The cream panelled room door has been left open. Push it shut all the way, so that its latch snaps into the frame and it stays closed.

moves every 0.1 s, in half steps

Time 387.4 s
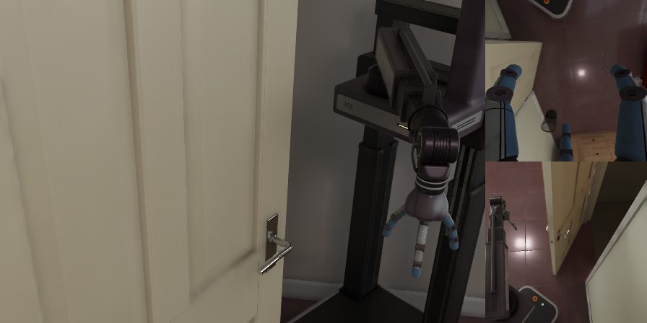C528 R596699527500600500567500426142t500418647i571541647m429541647e598637552

hold
Rt500508503i497498502m503498502
Rt500537510i482492507m517490507
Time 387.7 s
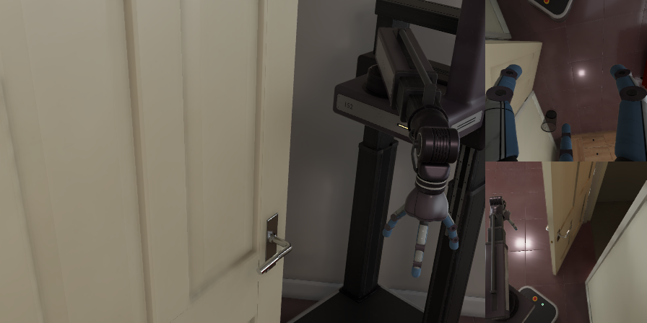C528 R597699527500600500567500426142t500420647i570541647m430541647e598637552

Rt500569507i462482510m536479510
Rt500591489i451476507m547472507
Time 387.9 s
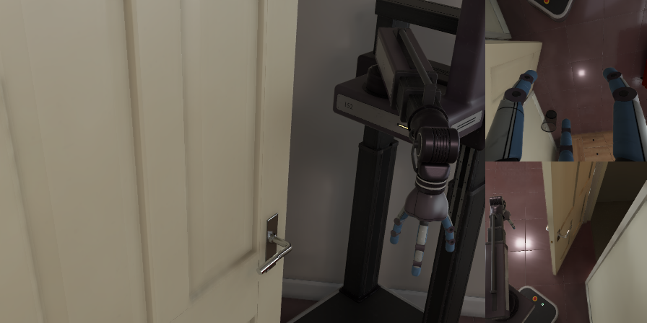C528 R597699527500600500567500426121t500439654i562537651m437536651e598637552

Rt500579476i456478502m543475502
Rt500546478i473486499m526484499
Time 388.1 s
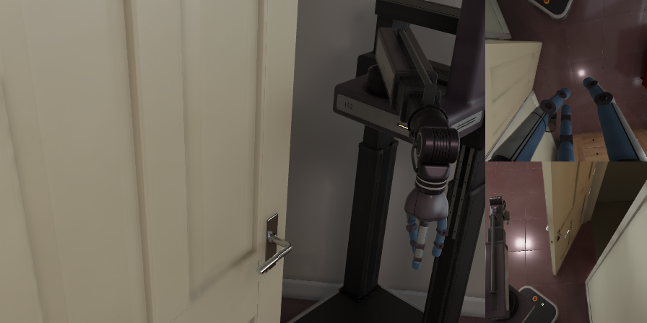C528 R597699527500600500567500426037t500499651i532523657m466519657e598637552

Rt500518488i494497500m506496500
Rt500505495i487492496m513492496
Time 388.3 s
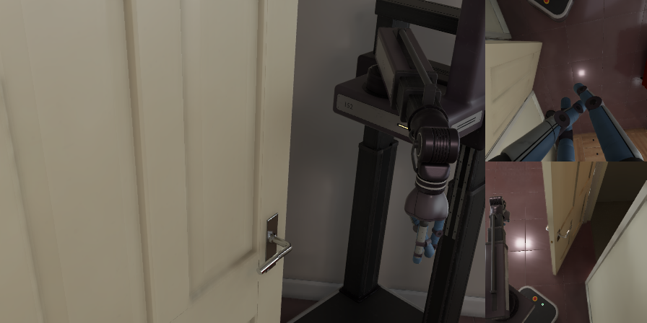C528 R597699527500600500568500426030t500528635i516514656m482510656e598637552

Rt500495502i452468457m550471456
Rt500482505i451467396m551471395
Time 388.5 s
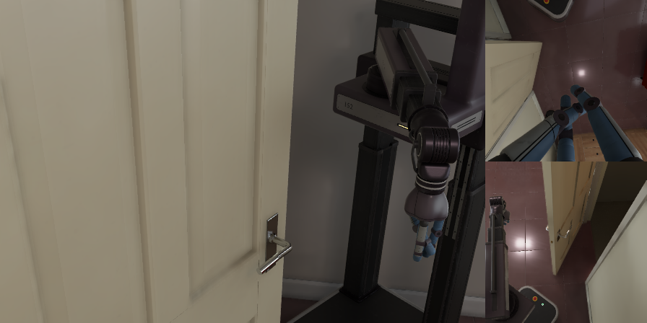C528 R597699527500600500568500426011t500529633i504505651m495500651e598637552

Rt500474504i487491374m513497373
Rt500471507i507503383m491516389
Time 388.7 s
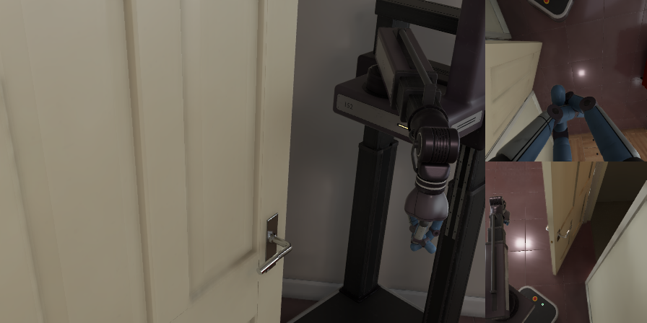C528 R597699527500600500567500426031t500531622i490490633m514479615e598637552

Rt500472514i510511389m487522407
Rt500470522m487521411
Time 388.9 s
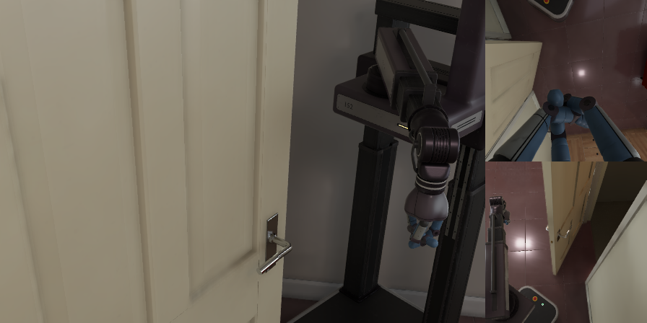C528 R597699527500600500568500426032t500530605i487490629m514479610e598637552

Rm485523411
Rt500472527i513512394m487522412
R496500502501500502500m488520412
R490500502502500504500t500473529i514512394m485521412
R476500505502500510500i514512395m488520413
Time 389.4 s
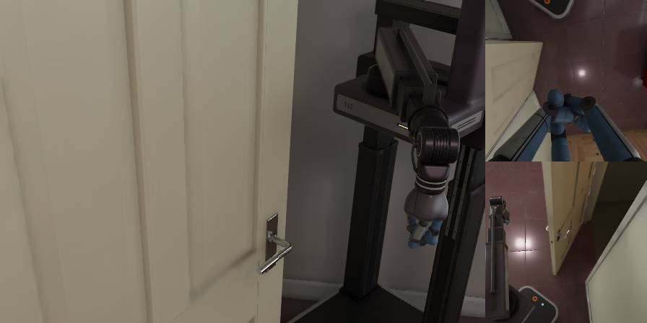C528 R596699527499600500567501426032t500531605i487490629m514479610e598637552

R458498509503500516500t500474528m486521412
R439496516507500525500m488521413
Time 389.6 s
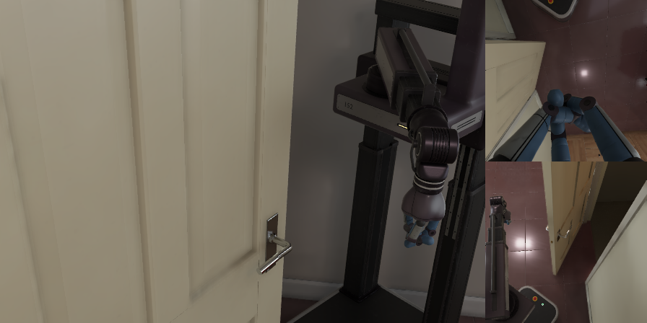C528 R593699528496600501567504426032t500531605i487490629m514479610e598637552

R421492520509500533500m488519414
R409486523512500539500t500475527i515511396m486520413
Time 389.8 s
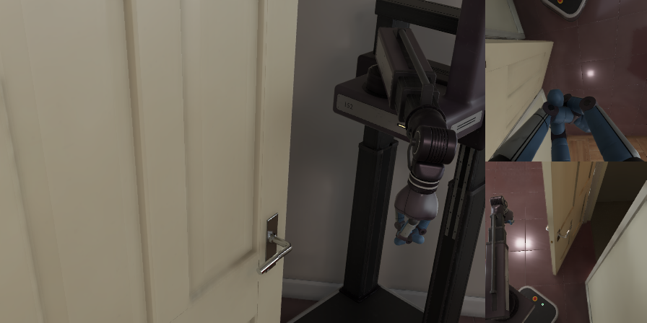C528 R589698529490599503567509426032t500531605i487490629m514479610e597637552

R399478525512500545500m488520414
R395472525513500547500m488518414
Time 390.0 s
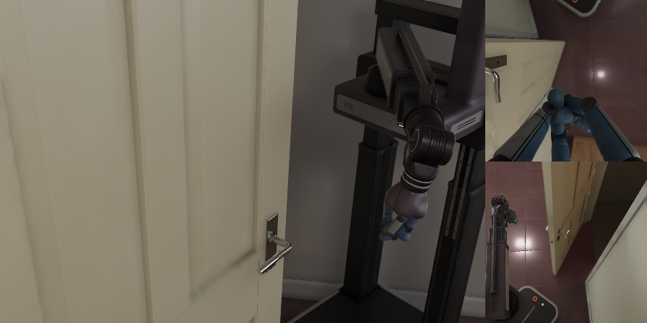C528 R581697531479598506566518427032t500531605i486491629m514479610e596637552

R395464525513500547500t500474528i516510398m485520414
R397458524513500547500i517510398m486519415
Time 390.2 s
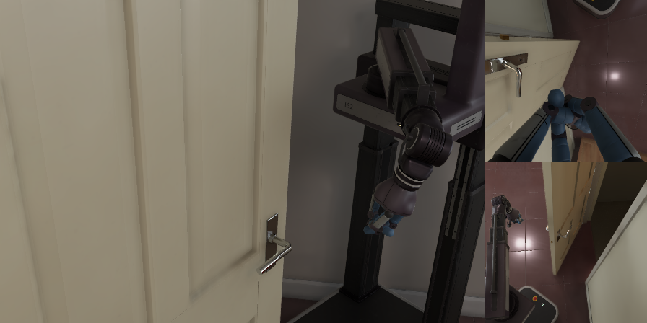C528 R570694534463592510561532428032t500531604i486492628m514479610e595637552

R398452524513500547500t500474528i517509399m484520414
R400444523514500549500t500476526m485520415
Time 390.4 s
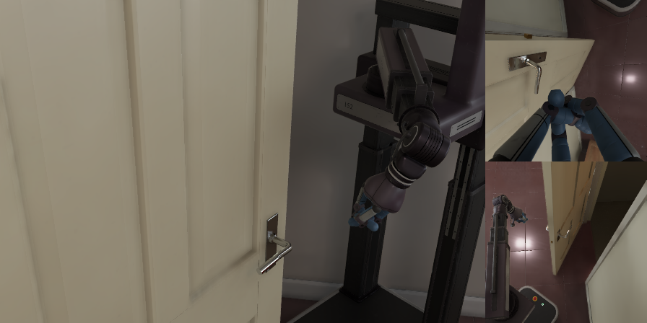C528 R561690536452586514557543429033t500531603i485492627m514479610e593637552

R400438523514500549500t500474529i518509400m485518415
R401434520514500549500t500472529m483519415
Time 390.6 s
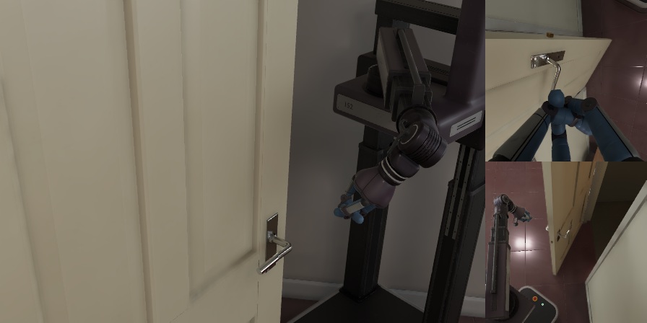C528 R552685538440578517550553431033t500531602i485492626m514480609e592637552

R401430520513500547500i519508401m485518416
R403426519513500547500t500475529i519508402m483519416
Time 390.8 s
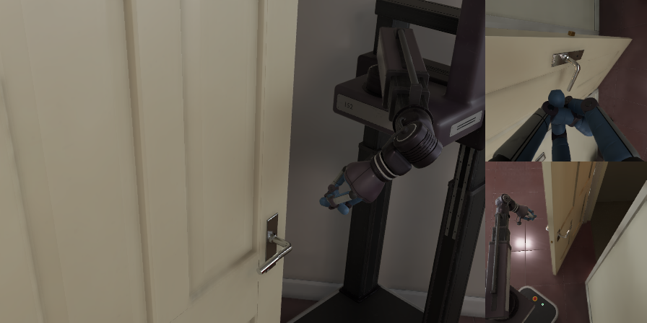C528 R544680540431569520542562434032t500530600i485493626m514480609e590637552

R406424520512500545500t500479528i520508402m485518416
R412434519510500540500m485517417
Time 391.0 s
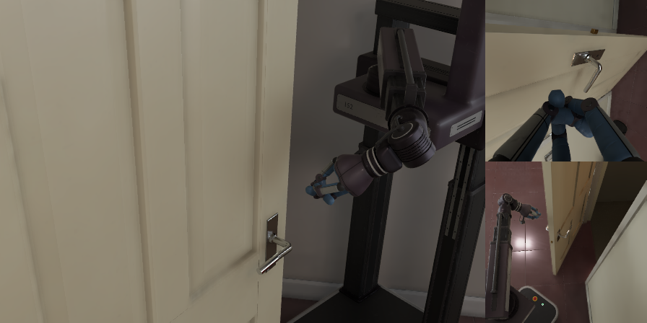C528 R536673541422559522534569436032t500530599i485493626m514480609e587637552

R419448520507500530500i519508402m482518416
R436466519504500518500t500478529m484517418
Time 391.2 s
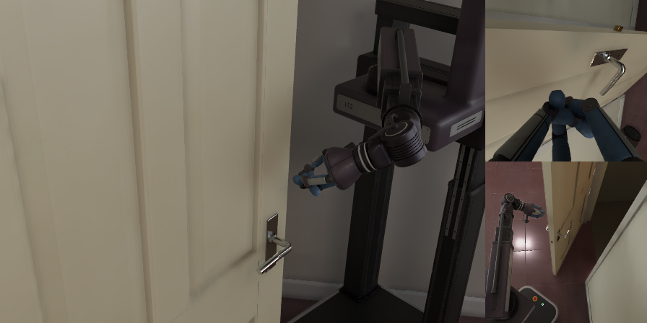C528 R530669543418552523529572437032t500531599i484493626m515480608e584637553

R453482518502500510500i520507403m481518417
R473492513i520508403m483518418
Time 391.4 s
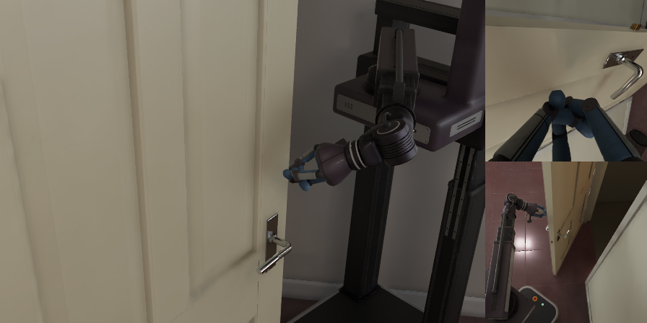C528 R524666545415548524525575438032t500531599i484493626m515481608e581637554

Rt500478528i520507403m481518417
Ri520508403m482518418
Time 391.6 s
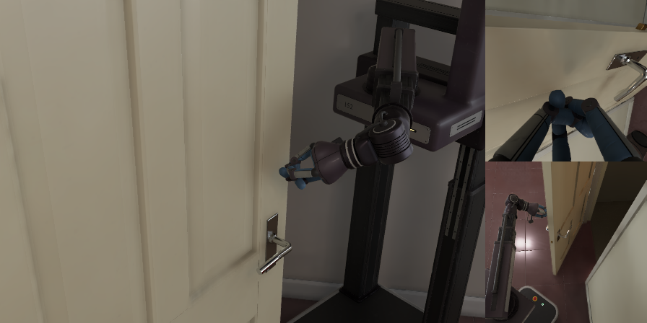C528 R522666546415547524524575438032t500531599i484493626m515481608e580637555

Rt500477528i520507403m482516419
Rm481518418
Rt500478529m482517419
R499500503t500478528m480517418
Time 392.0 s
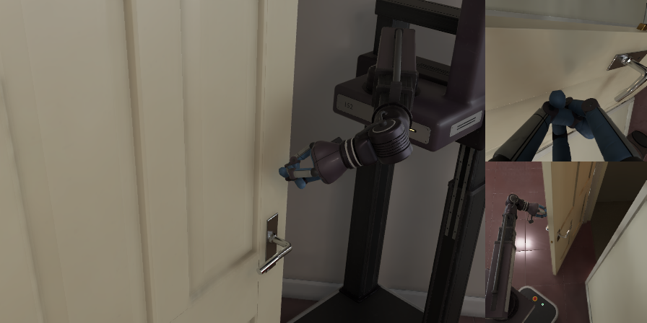C528 R522666546415547524524575438033t500531598i484494625m515481608e580637555

R494500505t500478529m482516419
R485500511t500475530i520507404m480517419
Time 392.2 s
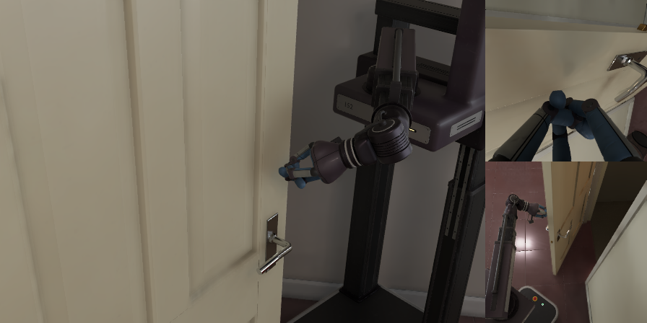C528 R522666546415547524524575438033t500531598i483494624m515481608e580637555

R476500520t500475531i521506404m483516420
R470500525t500478529i518504406m481517419
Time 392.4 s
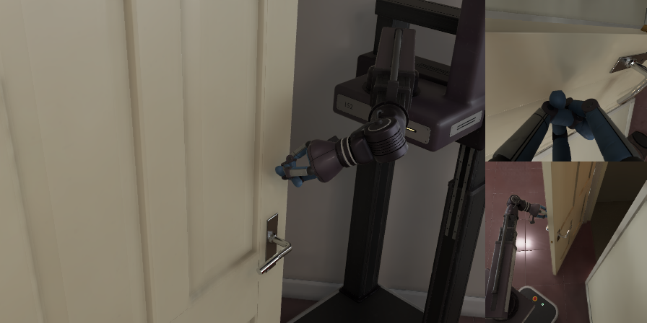C528 R520666547415547524524575438033t500531597i483494624m515481608e579637557

R466500527t500475532i521507405m484515420
R464500528t500475533i519505406m481516419
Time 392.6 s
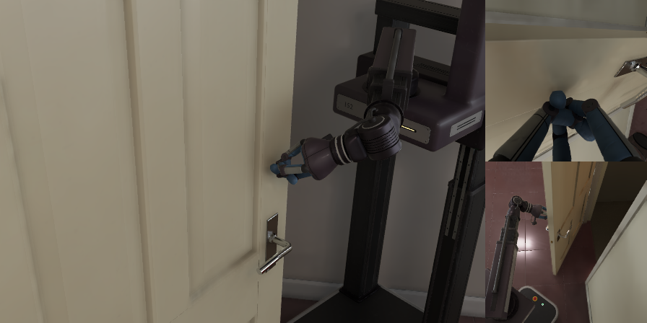C528 R517666550415547524524575438032t500530595i483495624m515481607e576637559

R463500529i518505406m483516420
R457500531t500476533i521506405m482516419
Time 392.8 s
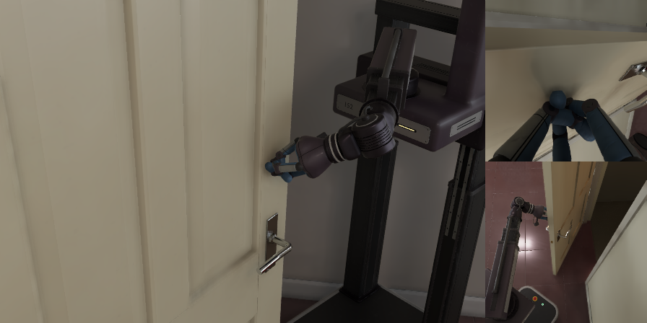C528 R514666552415547524524575438032t500530595i483495624m515481607e574637561

R446498541i518504404m484516420
R432500548i517503406m483516420
